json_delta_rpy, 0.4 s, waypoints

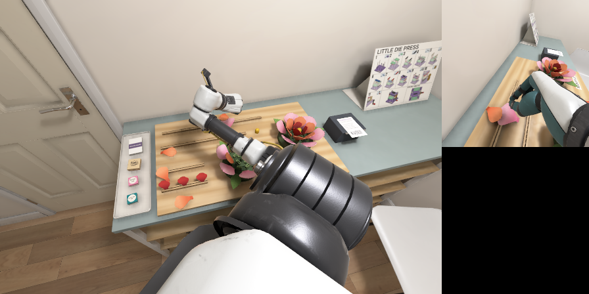R 387 -601 142, 34 -38 -86, -64 -76 8, 0, tips 14 37 124, 18 48 125, 6 44 68, -10 41 61, -22 40 55. Base. Head -53 53. Camera 36 -65 691, 36 -48 -80, -80 -60 0

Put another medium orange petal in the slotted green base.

{"arm": {"position": {"x": 25.6, "y": -13.8, "z": -43.1}, "rotation": {"roll": -0.3, "pitch": -9.4, "yaw": -5.0}, "grip": 0.19, "thumb": {"thumb_x": 0.0, "thumb_y": -17.2, "thumb_z": 0.0}, "index": {"index_x": -1.9, "index_y": 24.2, "index_z": 2.1}, "middle": {"middle_x": 0.0, "middle_y": 0.0, "middle_z": 5.0}, "ring": {"ring_x": -0.2, "ring_y": -2.1, "ring_z": 2.9}, "little": {"little_x": 0.0, "little_y": 0.0, "little_z": 2.0}}, "base": {"forward": 0.1, "left": 0.1, "turn_left": 0.0}}
